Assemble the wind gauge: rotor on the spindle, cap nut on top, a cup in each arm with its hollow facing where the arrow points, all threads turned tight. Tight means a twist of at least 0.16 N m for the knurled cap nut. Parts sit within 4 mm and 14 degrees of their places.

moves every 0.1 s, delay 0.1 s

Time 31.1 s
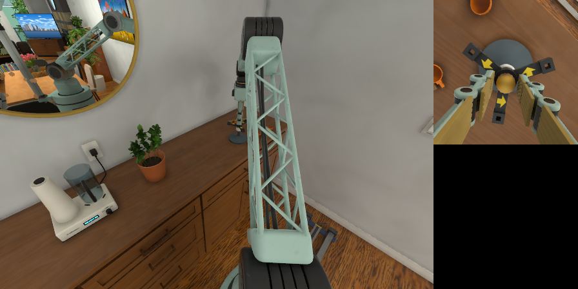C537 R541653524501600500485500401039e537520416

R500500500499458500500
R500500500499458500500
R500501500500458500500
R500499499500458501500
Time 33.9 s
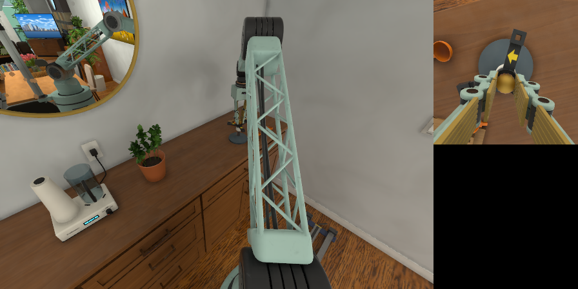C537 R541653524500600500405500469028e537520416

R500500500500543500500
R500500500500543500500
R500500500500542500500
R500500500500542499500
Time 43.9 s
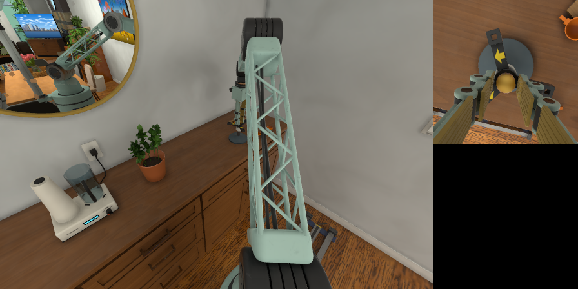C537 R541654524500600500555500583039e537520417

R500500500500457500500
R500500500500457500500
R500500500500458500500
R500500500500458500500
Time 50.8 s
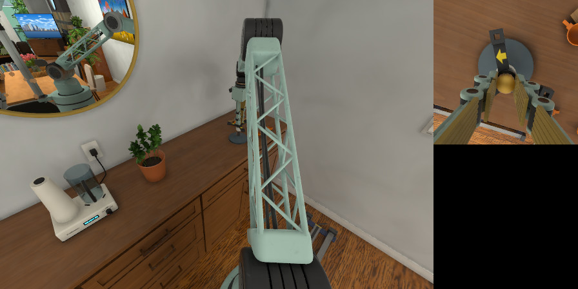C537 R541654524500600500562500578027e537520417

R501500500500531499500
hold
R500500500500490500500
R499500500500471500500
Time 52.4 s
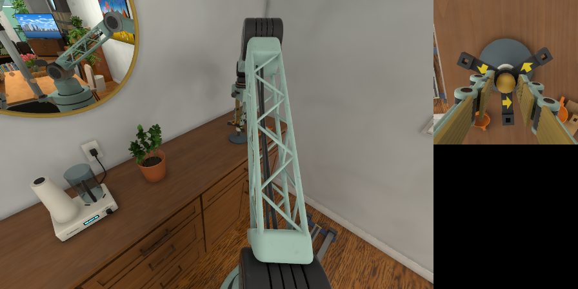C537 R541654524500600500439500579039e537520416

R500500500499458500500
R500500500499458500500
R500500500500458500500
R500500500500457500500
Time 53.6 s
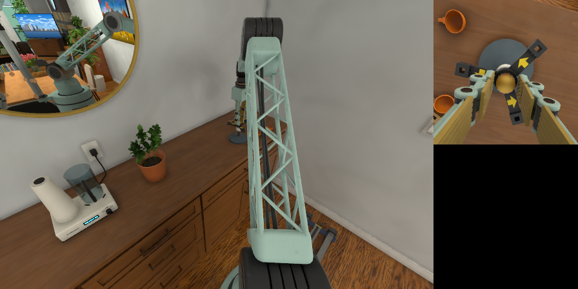C537 R541654524501600500442500418039e537520417

R500500500500458500500
R500499500500458500500
R500501500500457500500
R501500500500457500500
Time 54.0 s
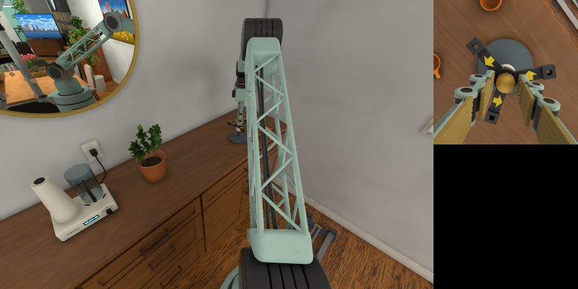C537 R541654524501600500500500400039e537520417

R500499500500458500500
R500500500500458500500
R500500500500458500500
R500500500499459500500
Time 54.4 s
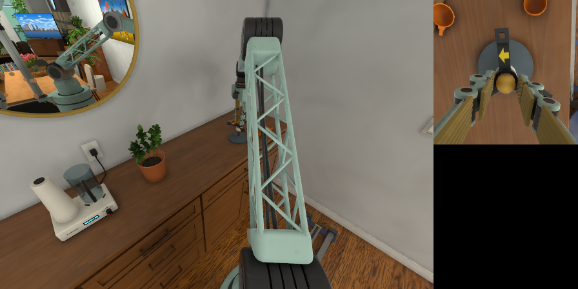C537 R541654524501600500559500419039e537520416

R500501500499472500500
R500500500500488500500
hold
R500499500500500500461
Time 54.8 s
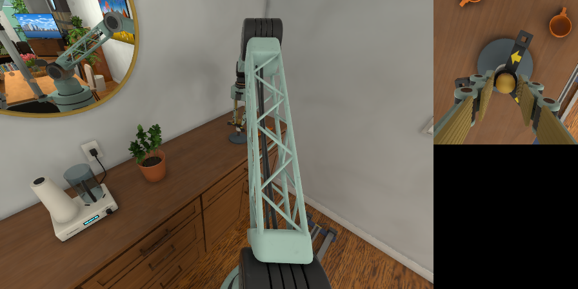C537 R541654524501600500587499450039e537520417

hold
hold
R500500500
hold
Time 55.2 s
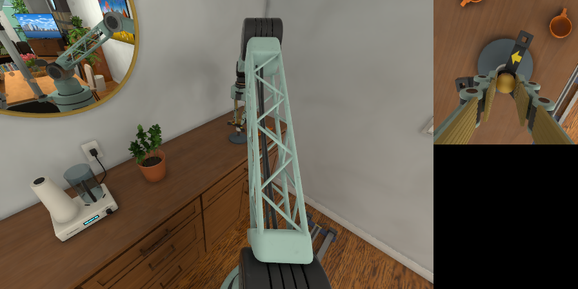C537 R541654524501600500587499450028e537520417

hold
R500500500500517500500
R500500500500534500500
R500500500500541500500
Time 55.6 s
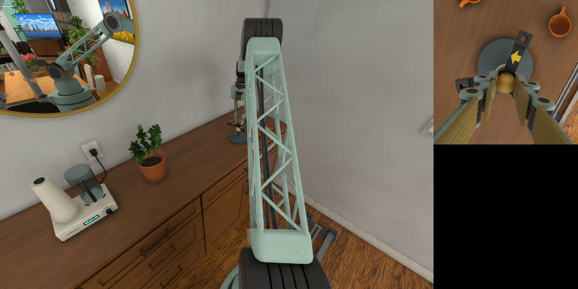C537 R541654524501600500582499443028e537520417

R500500500501541500500
R500500500501541500500
R500500500500541500500
R500500500500541500500
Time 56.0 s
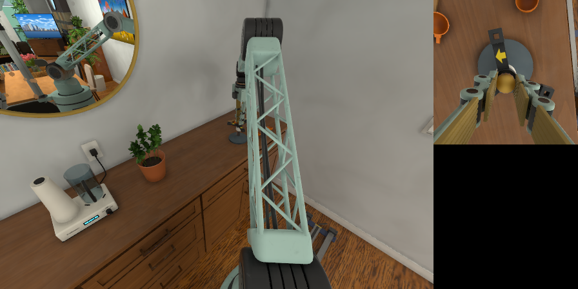C537 R541654524501600500535500406028e537520417

R500500500501541500500
R500500500501541500500
R500500500500541500500
R500500500500541500500
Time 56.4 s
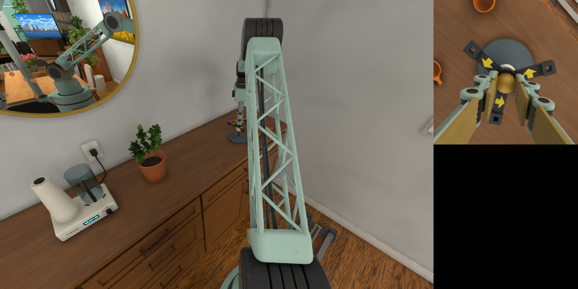C537 R541654524500600500476500403028e537520417

R500500500500541500500
R500500500500541500500
R500500500500541500500
R500500500500541499500
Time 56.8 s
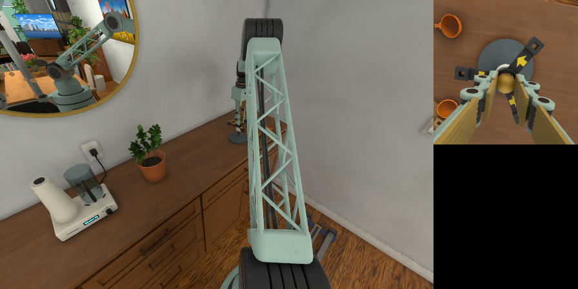C537 R541654524500600499425500434028e537521417

R500500500500541499500
R500500500500541499500
R500500500501541500500
R500500500501541500500
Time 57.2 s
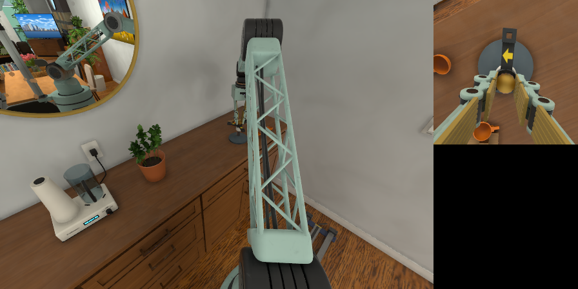C537 R541654524500600499401500488028e537521417

R500500500500541499500
R500500500500541500500
R500500500500541500500
R500500500500541500500
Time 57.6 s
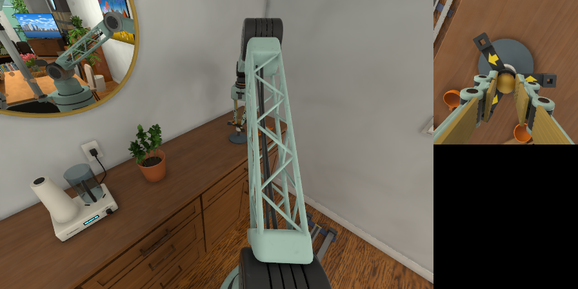C537 R541654523500600500412500547028e537520416

R500500500500541500500
R500500500500541500500
R500500500500541500500
R500500500500541500500
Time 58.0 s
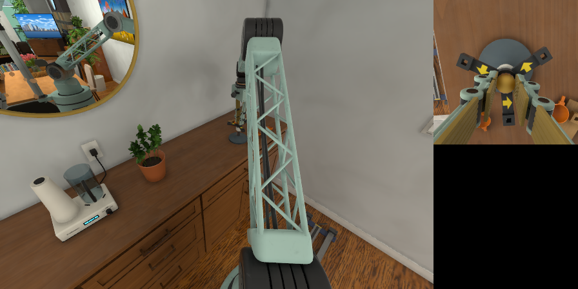C537 R541654524500600500454500589028e537520417

R500500500500542500500
R500500500500541500500
R500500500500541500500
R500500500500542499500
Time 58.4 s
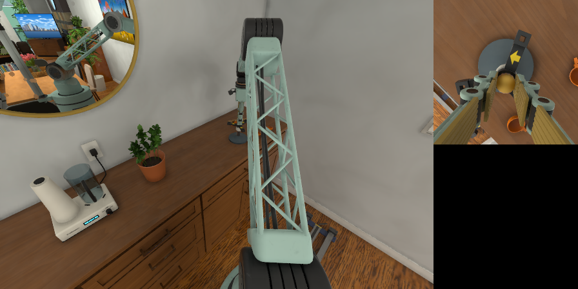C537 R541654524500600500512500599028e537520417

R500500500500542499500
R500500500500542500500
R500500500500537500500
R501500499500522500500
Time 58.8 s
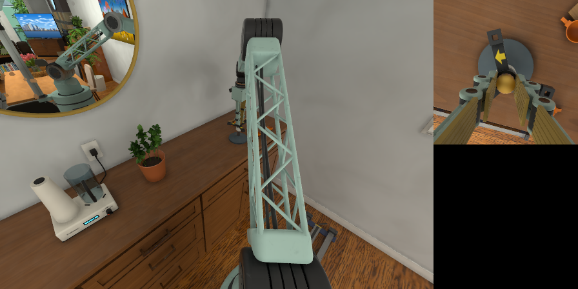C537 R541654524500600500566500575029e537521417

R500500500500508500500
hold
hold
R500500500500501500516
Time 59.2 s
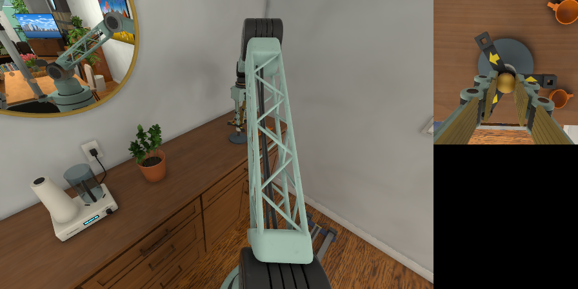C537 R541655524500600500579500562027e537521417

hold
hold
hold
hold
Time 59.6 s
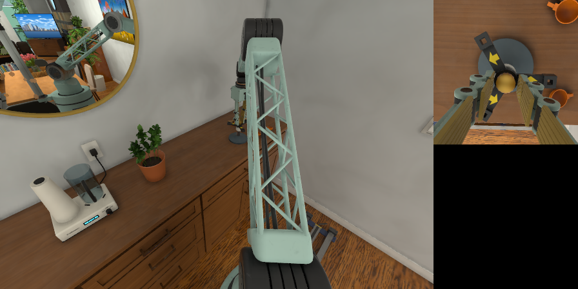C537 R541655524500600500579500561044e537521417

hold
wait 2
R500497500501500500500
R500492501502499501526
R501485503504498502500
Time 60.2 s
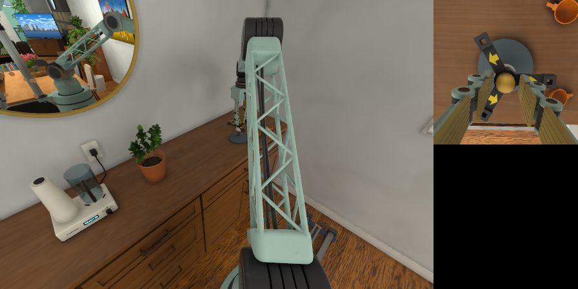C537 R541654524500600500579500561044e537520416

R502480506507496504500
R505478514511493505500
R508478521514491506500
R511487531515489506500
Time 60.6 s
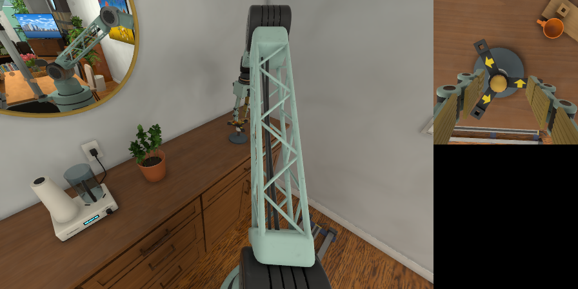C537 R543645528494599512574496567070e540513412

R512496538516488506500
R514508543515487505500
R514517545514487505500
R512526544513486507500
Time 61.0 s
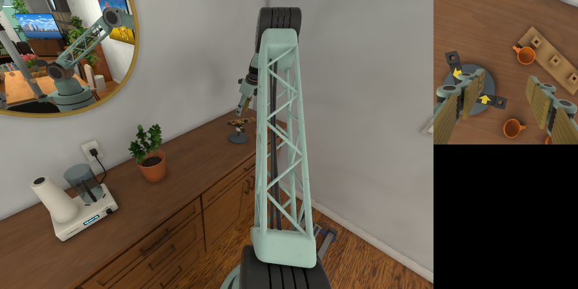C537 R547645544484594529562487578070e547514412

R509532540512485509500
R505534534511484510500
R501535529510485512500
R498534522509486514500
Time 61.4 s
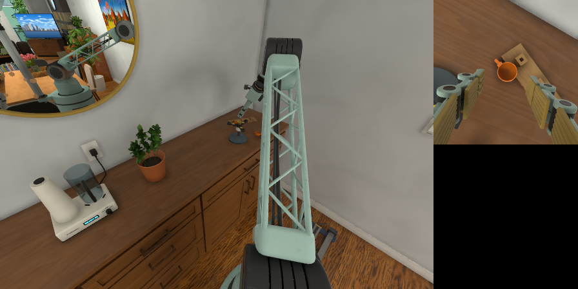C537 R550657559466588535545483588070e558534422

R496533517509486515500
R494529512509487515500
R495525509508490513500
R496517505506493511500
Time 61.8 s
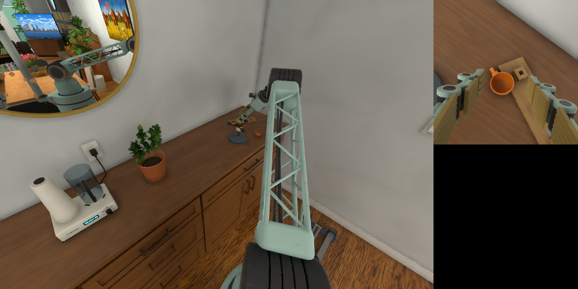C537 R549670565445577533531481593070e568560429

R497510502505496508500
R499505500
R499502500502499502500
hold
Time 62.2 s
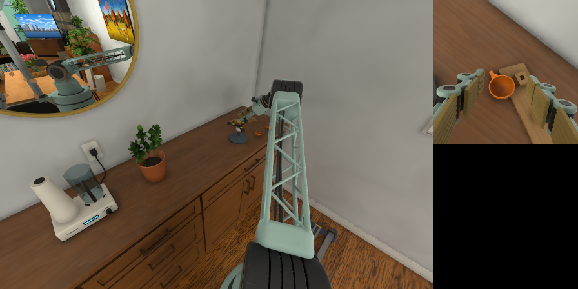C537 R548674566437570534528479594070e573572431

hold
R499503500502499501500
R498507501505498501500
R497514502508497502500
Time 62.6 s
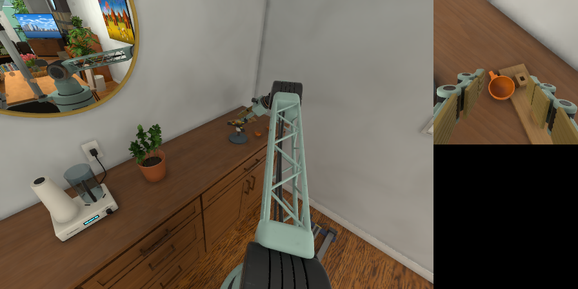C537 R547675566436569535526477594070e573573431

R497517502510497503500
R497519502508497502500
R496518502504498502500
R496512502502500501500
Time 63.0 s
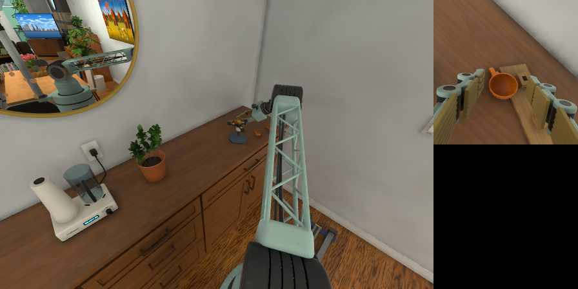C537 R546682567432563539523467592070e574577431

R498508501
hold
hold
hold
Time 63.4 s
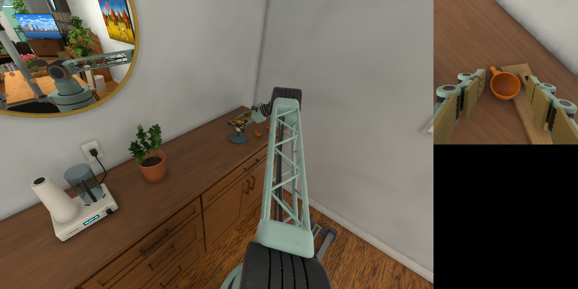C537 R545683568432562540523467591070e575580432

R499505502
R499506502
R499507502501500499500
R499508503501500499460
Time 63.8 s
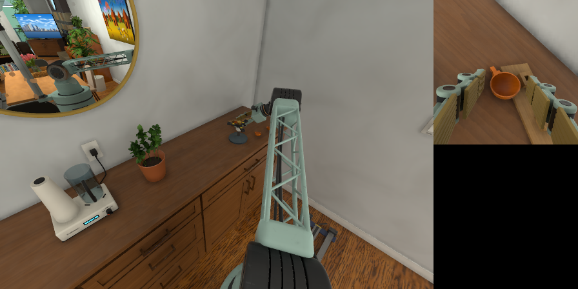C537 R545684568432562539523467592070e575581432

R499508503501500499460
R499508503502501499460
hold
R499507503503501499460
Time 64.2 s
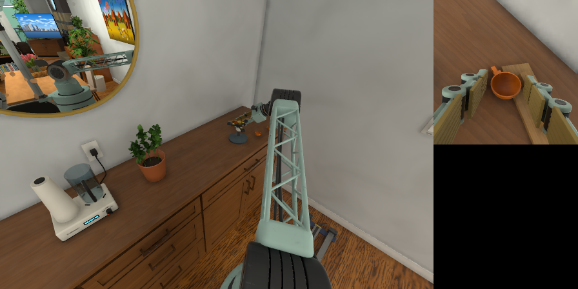C537 R545684568432562539523468592053e574582432

R499506502501500500460
R499506502501500500490
R499506502501500499490
R499505501501500499490
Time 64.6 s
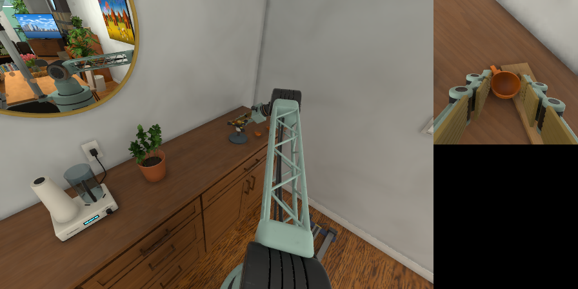C537 R545684568432561540523467591048e575581432

hold
hold
hold
hold
R499502501500500499500
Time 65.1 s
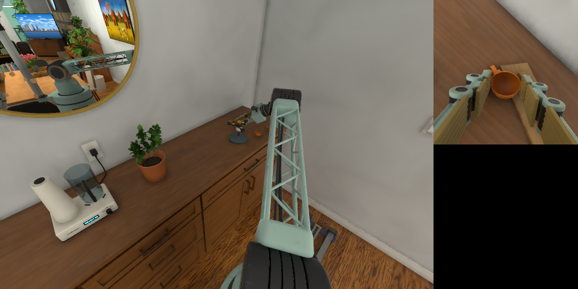C537 R545684568432562540523466591048e575581432

R499498501499500498500
R498490501496499496500
R497481500493499494500
R498475499490500490500
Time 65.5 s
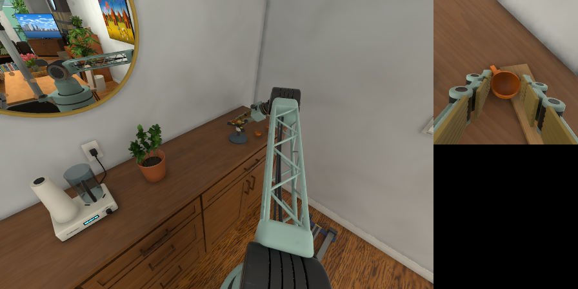C537 R545682568434565537521469593048e573580432

R499472500488501487500
R500472500487503485500
R502473500487505483500
R501475499489507483500
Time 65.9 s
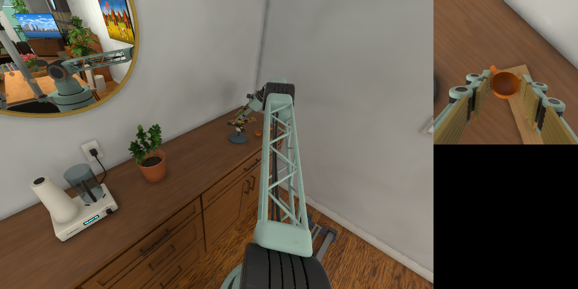C537 R545671568447581526519481596048e566575433

R501475499490508483500
R501477497490509483500
R502479494491510483500
R501482491491511483500
